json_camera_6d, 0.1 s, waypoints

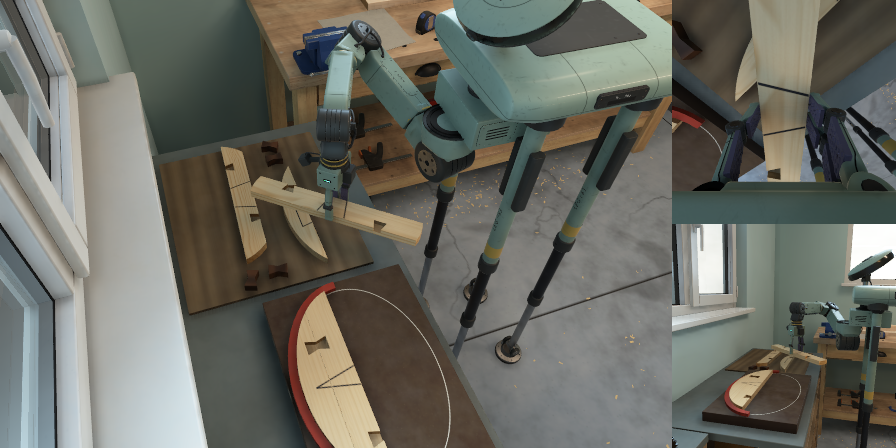R -3 -47 1326, 0 65 76, 37 -71 60, 57. Base. Camera 1097, 1 -65 -76
{"arm": {"position": [-0.003, -0.047, 1.326], "rotation": [-0.929, -0.279, 0.243, 0.370, -0.707, 0.602], "gripper": 0.057}, "base": [0.000, 0.000, 0.000]}

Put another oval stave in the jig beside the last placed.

{"arm": {"position": [0.017, 0.014, 1.274], "rotation": [-0.994, 0.081, -0.067, -0.105, -0.751, 0.652], "gripper": 0.047}, "base": [0.000, -0.001, 0.000]}
